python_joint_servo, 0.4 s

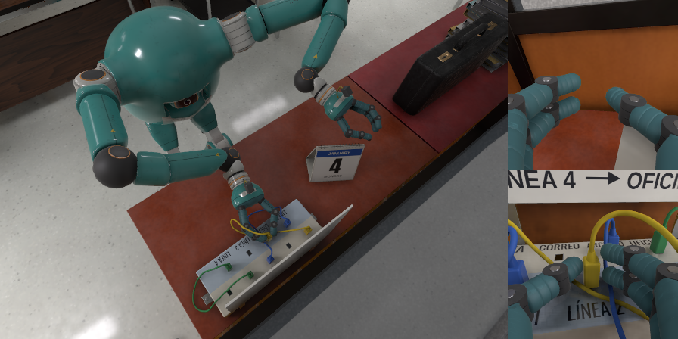R joints 137 41 -111 107 17 -89 -152, 683 -31 69, 99 -8 -14, -7 -99 8, 15, tips 0 -18 145, 12 14 146, -12 15 146. L joints 157 101 -127 135 11 -73 -173, 613 357 162, 95 28 -14, 26 -95 -15, 22, tips 0 20 145, 12 -19 146, -12 -19 147. Torso joints 272. Base. Camera 839 -189 844, -38 27 -89, 54 84 2
right.servo_j([2.397, 0.710, -1.932, 1.869, 0.304, -1.558, -2.655])
right.gripper.move(0.015)
right.move_thumb(0.000, -0.018, 0.145)
right.move_index(0.012, 0.014, 0.146)
right.move_middle(-0.012, 0.015, 0.146)
left.servo_j([2.737, 1.757, -2.212, 2.358, 0.193, -1.279, -3.021])
left.gripper.move(0.022)
left.move_thumb(0.000, 0.020, 0.145)
left.move_index(0.012, -0.019, 0.146)
left.move_middle(-0.012, -0.019, 0.147)
torso.move(0.272)
base.move(0.000, 0.000, 0.000)

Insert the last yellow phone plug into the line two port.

right.servo_j([2.397, 0.710, -1.932, 1.870, 0.305, -1.558, -2.655])
right.gripper.move(0.025)
right.move_thumb(0.000, -0.020, 0.146)
right.move_index(0.012, 0.019, 0.147)
right.move_middle(-0.012, 0.022, 0.146)
left.move_thumb(0.000, 0.021, 0.145)
left.move_middle(-0.012, -0.020, 0.147)
